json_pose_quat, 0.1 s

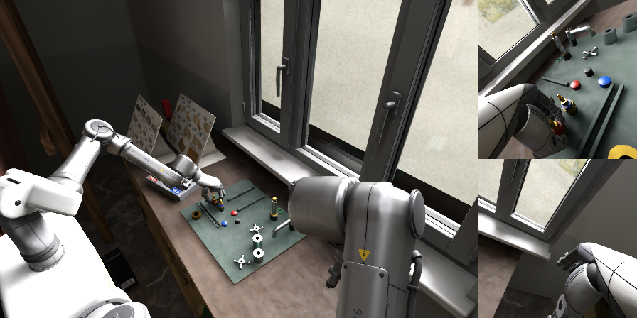R 455 -481 1224, 0 1 -100, 88 -48 0, 104, tips 9 -10 133, 25 112 135, 7 113 135, -11 113 131. L 642 217 809, 0 0 -100, -80 60 0, 18, tips 16 -33 134, 26 -67 135, 7 -67 135, -11 -44 69. Base. Camera 101 -566 1690, 55 61 -57, 71 -70 -5
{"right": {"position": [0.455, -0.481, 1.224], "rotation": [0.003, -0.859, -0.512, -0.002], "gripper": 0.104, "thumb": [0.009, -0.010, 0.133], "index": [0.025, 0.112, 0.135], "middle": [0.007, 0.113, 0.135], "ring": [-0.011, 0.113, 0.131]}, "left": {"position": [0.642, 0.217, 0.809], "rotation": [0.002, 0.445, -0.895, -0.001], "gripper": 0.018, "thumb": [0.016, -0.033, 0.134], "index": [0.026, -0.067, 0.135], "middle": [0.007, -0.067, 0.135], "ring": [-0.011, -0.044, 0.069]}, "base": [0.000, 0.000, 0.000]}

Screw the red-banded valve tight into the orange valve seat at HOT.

{"left": {"gripper": 0.003, "thumb": [0.016, -0.045, 0.130], "index": [0.025, -0.061, 0.133], "middle": [0.007, -0.062, 0.132], "ring": [-0.011, -0.044, 0.066]}}
